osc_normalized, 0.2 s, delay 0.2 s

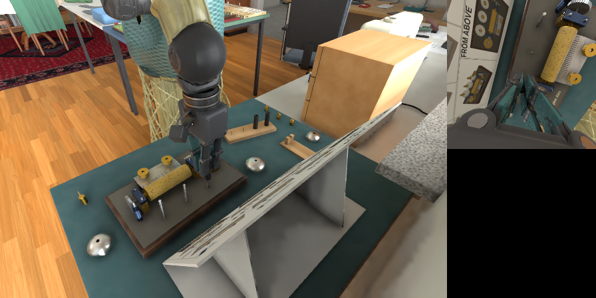R 724 -217 111, 0 1 -100, -97 -25 -1, 8. Base. Camera 1069 -358 470, -67 35 -65, 47 88 -1

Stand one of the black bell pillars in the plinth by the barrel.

[0.005, 0.001, -0.031, 0.000, 0.000, 0.000, 1.00, 0.000, 0.000, 0.000]
